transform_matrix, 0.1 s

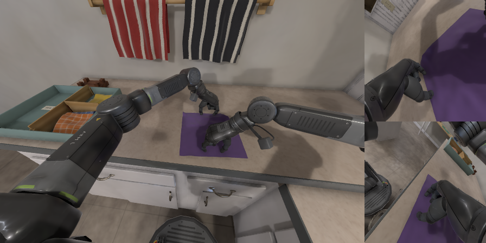R 374 -73 15, 1 -1 -100, -10 100 -1, 33, tips 15 14 124, 15 80 125, 6 43 74, -10 40 66, -22 39 59. L 596 -54 17, 10 1 -99, -8 100 0, 32, tips 15 -14 124, 16 -79 125, 6 -43 74, -10 -40 66, -22 -39 60. Base. Head 8 42. Camera 93 10 430, 71 10 -69, 14 -99 -1
right matrix: -0.995 -0.096 0.007 0.374 -0.096 0.995 -0.005 -0.073 -0.007 -0.006 -1.000 0.015; gripper: 0.033; thumb: 0.015 0.014 0.124; index: 0.015 0.080 0.125; middle: 0.006 0.043 0.074; ring: -0.010 0.040 0.066; little: -0.022 0.039 0.059
left matrix: -0.992 -0.080 0.100 0.596 -0.080 0.997 0.011 -0.054 -0.101 0.003 -0.995 0.017; gripper: 0.032; thumb: 0.015 -0.014 0.124; index: 0.016 -0.079 0.125; middle: 0.006 -0.043 0.074; ring: -0.010 -0.040 0.066; little: -0.022 -0.039 0.060
base: 0.000 0.000 0.000
head: 0.139 0.732

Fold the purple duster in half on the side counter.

right matrix: -0.995 -0.097 0.005 0.374 -0.097 0.995 0.000 -0.074 -0.005 0.000 -1.000 0.011; gripper: 0.031; thumb: 0.016 0.015 0.124; index: 0.015 0.079 0.126; little: -0.021 0.039 0.059
left matrix: -0.992 -0.079 0.100 0.589 -0.078 0.997 0.012 -0.055 -0.100 0.004 -0.995 0.017; index: 0.015 -0.079 0.125
